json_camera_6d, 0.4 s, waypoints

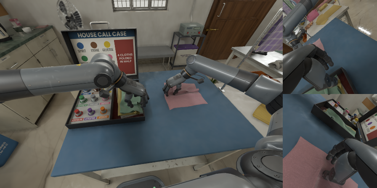R 191 -4 674, 0 70 72, -100 5 -5, 29, tips 16 25 123, 26 72 125, 6 70 125, -13 40 67. L -21 49 474, 0 71 70, -99 10 -10, 30, tips 17 -24 123, 26 -71 125, 6 -70 125, -13 -40 67. Base. Head -11 46. Camera 498, 0 -70 -72
{"right": {"position": [0.191, -0.004, 0.674], "rotation": [0.070, 0.714, -0.697, -0.998, 0.047, -0.052], "gripper": 0.029, "thumb": [0.016, 0.025, 0.123], "index": [0.026, 0.072, 0.125], "middle": [0.006, 0.070, 0.125], "ring": [-0.013, 0.040, 0.067]}, "left": {"position": [-0.021, 0.049, 0.474], "rotation": [0.143, 0.697, -0.702, -0.990, 0.099, -0.104], "gripper": 0.030, "thumb": [0.017, -0.024, 0.123], "index": [0.026, -0.071, 0.125], "middle": [0.006, -0.070, 0.125], "ring": [-0.013, -0.040, 0.067]}, "base": [0.000, 0.000, 0.000], "head": [-0.200, 0.799]}

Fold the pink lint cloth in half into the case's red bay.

{"right": {"position": [0.196, -0.028, 0.678], "rotation": [0.070, 0.714, -0.697, -0.998, 0.048, -0.051], "gripper": 0.029, "thumb": [0.016, 0.025, 0.123], "index": [0.026, 0.070, 0.124], "middle": [0.006, 0.069, 0.124], "ring": [-0.013, 0.041, 0.067]}, "left": {"position": [0.042, 0.034, 0.496], "rotation": [0.145, 0.697, -0.702, -0.989, 0.100, -0.105], "gripper": 0.026, "thumb": [0.017, -0.025, 0.123], "index": [0.026, -0.068, 0.125], "middle": [0.006, -0.069, 0.125], "ring": [-0.013, -0.040, 0.067]}, "base": [0.000, 0.000, 0.000], "head": [-0.200, 0.799]}
